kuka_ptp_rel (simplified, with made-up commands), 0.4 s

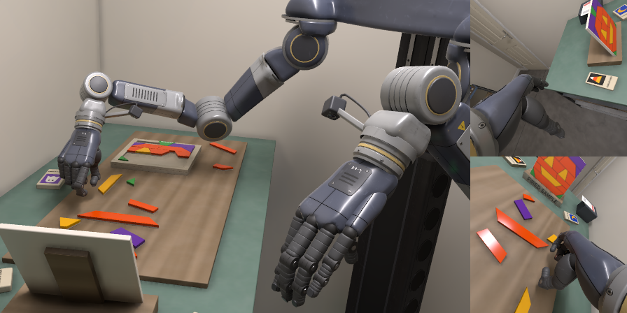R joints 48 49 -36 61 60 -86 -61, 559 -358 48, -2 1 -100, 67 74 0, 23, tips 17 20 106, 17 73 108, 7 44 74, -10 40 66, -21 39 59. L joints 52 55 -49 105 40 -98 20, 517 277 198, 0 0 -100, -100 0 0, 96, tips 15 12 123, 21 -106 124, 4 -106 125, -13 -107 122, -28 -104 102. Torso joints 622. Base. Camera 911 596 517, -58 -73 -35, -80 60 7

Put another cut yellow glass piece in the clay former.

R: PTP_REL {A1 -11.73, A2 5.69, A3 0.79, A4 -13.49, A5 -0.08, A6 8.80, A7 0.34}
R: GRIP(23.0)
L: PTP_REL {A1 0.04, A2 -0.01, A3 0.02, A4 0.16, A5 0.01, A6 -0.09, A7 0.06}
